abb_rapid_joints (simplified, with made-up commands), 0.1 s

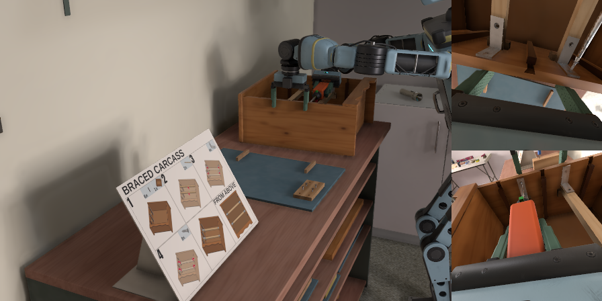R joints 93 42 -84 98 -58 29 -51, 539 -26 177, 20 90 -39, 98 -21 1, 42. L joints 115 15 -97 50 -82 89 -67, 641 157 176, 1 0 -100, -98 20 -1, 110. Torso joints 466. Base. Camera 451 2079 750, 21 -91 -36, -98 -21 -2
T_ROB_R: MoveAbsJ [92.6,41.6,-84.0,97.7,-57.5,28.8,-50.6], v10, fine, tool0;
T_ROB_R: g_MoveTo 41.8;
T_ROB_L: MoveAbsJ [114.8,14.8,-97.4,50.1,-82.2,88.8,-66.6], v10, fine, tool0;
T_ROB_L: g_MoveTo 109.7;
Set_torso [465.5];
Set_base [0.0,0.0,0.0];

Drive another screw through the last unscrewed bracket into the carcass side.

T_ROB_R: MoveAbsJ [92.5,41.7,-83.9,97.9,-57.5,28.7,-50.7], v20, fine, tool0;
T_ROB_R: g_MoveTo 31.9;
T_ROB_L: MoveAbsJ [114.8,14.7,-97.4,50.3,-82.0,88.8,-66.4], v20, fine, tool0;
T_ROB_L: g_MoveTo 109.8;
Set_base [0.0,0.2,0.0];
